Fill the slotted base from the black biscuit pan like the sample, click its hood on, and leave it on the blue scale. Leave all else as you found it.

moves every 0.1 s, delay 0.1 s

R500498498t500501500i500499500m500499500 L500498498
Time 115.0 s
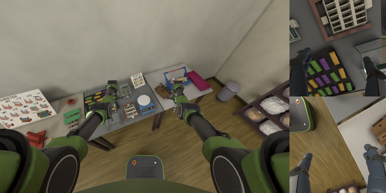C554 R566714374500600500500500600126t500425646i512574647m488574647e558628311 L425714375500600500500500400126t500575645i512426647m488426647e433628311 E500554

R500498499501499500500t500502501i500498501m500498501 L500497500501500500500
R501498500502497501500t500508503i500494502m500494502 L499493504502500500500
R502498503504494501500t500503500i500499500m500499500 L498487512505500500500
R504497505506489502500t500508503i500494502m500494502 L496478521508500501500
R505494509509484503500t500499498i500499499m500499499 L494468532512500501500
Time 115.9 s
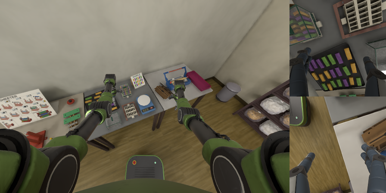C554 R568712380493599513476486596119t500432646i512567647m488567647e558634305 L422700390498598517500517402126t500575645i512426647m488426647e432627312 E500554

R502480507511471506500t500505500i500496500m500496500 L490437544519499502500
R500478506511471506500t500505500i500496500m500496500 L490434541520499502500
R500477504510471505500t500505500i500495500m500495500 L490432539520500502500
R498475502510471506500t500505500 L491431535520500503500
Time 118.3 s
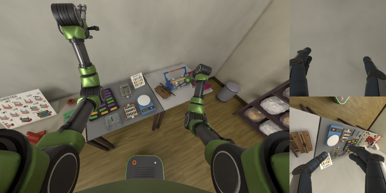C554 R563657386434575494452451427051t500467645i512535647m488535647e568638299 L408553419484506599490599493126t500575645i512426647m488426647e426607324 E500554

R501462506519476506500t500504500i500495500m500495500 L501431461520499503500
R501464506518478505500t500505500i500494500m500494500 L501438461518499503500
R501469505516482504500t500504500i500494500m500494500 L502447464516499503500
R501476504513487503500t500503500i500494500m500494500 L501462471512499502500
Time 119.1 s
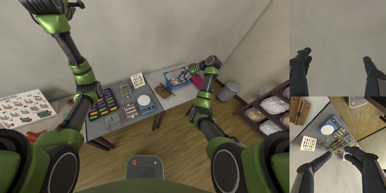C554 R564638390430571490491478403027t500479644i512523646m488523646e574631304 L409518400484472595484595525126t500575645i512426647m488426647e424602326 E500554

hold
hold
Rt500499500
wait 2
R499499498 L499499497
R499498497
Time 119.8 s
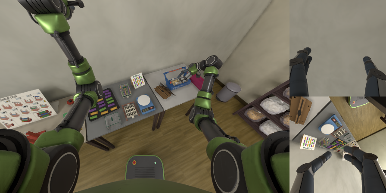C554 R564638390430571491492479403030t500476645i512523647m488523647e574631304 L409518399484472594484595526126t500575645i512426647m488426647e424601326 E500554

hold
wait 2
L500499498
R500501499 L500501498
R500506499e500504502 L500505498e501507500
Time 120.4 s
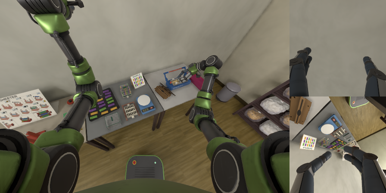C554 R564637389430571491492479403030t500476645i512523647m488523647e574632304 L409518399484472594484595526126t500575645i512426647m488426647e424601326 E500554

R500512498e500511502 L500512498e501514500
R500520498e500519502 L500519498e501521500
R500526499e500523501 L499526499e501528499
R500531499e499526501 L499531499e501532498
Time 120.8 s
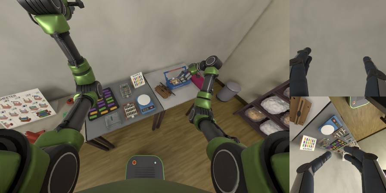C554 R570634392430571492490479403030t500476645i512523647m488523647e578629307 L415515405486472595484595526126t500575645i512426647m488426647e428598333 E500554

R499529499e500526501 L499530498e501531498
R499527498e500525501 L500527498e501529499
R499523498e500523502 L500524498e501526500
R500524498e500523502 L500524498e501526500
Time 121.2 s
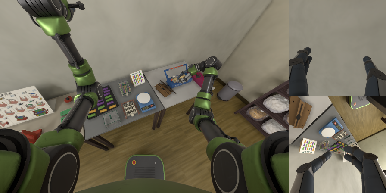C554 R569636393430571491492479403030t500476645i512523647m488523647e579629306 L414516403484472595484595526126t500575645i512426647m488426647e429600329 E500554

R500524499e500523502 L500524498e501526500
R500525499e500524502 L499525498e501527500
R500525499e500524502 L499526499e501527500
R499524499e500524502 L499525499e501526500
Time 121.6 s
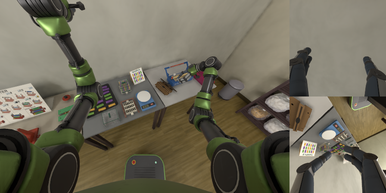C554 R571639390430571491491479403030t500476645i512523647m488523647e580632304 L416520401484471595484595526126t500575645i512426647m488426647e430603328 E500554

R499524499e500524502 L500524499e501526500
R499524499e500524502 L500523498e501525500
R500525498e500524502 L500524498e501526500
R500524498e500524502 L500524498e501526500
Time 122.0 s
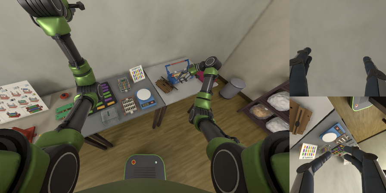C554 R567635392430571491492479403030t500476645i512523647m488523647e577628306 L412516402484472594484595526126t500575645i512426647m488426647e427599329 E500554

R500525498e500524502 L500525498e501527500
R500524499e500524502 L499524498e501526500
R500521499e501523503 L499521498e500523501
R500514499e501518504 L499515499e500517502
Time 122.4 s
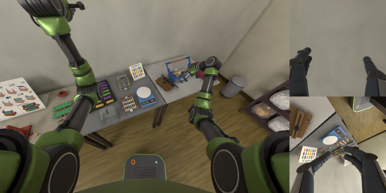C554 R571636393430571490492479402030t500476645i512523647m488523647e582629307 L417516402483472594484595526126t500575645i512426647m488426647e432600329 E500554

hold
L500502498
hold
hold
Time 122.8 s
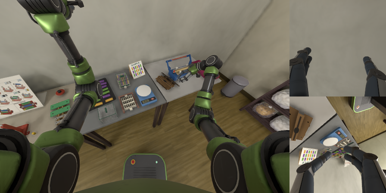C554 R569633392430571491491479403030t500476645i512523647m488523647e579627307 L415513403484472595484595526126t500575645i512426647m488426647e429596331 E500554

hold
hold
E497501
E481504
E459509
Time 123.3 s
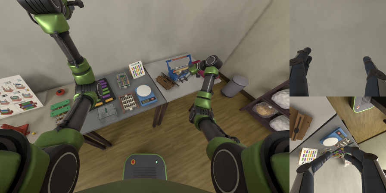C554 R569633393430571491491479403030t500476645i512523647m488523647e579627307 L415513403484472595484595526126t500575645i512426647m488426647e429597331 E500554

E443513
E447512
R500500499
hold
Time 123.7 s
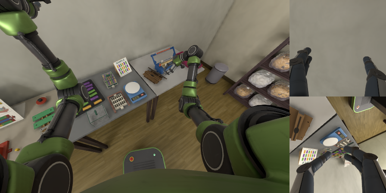C556 R542634403432571479508479403030t500476645i512523647m488523647e566629320 L388515386468472590480595523126t500575645i512426647m488426647e414598317 E489556

hold
hold
hold
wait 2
B501501502
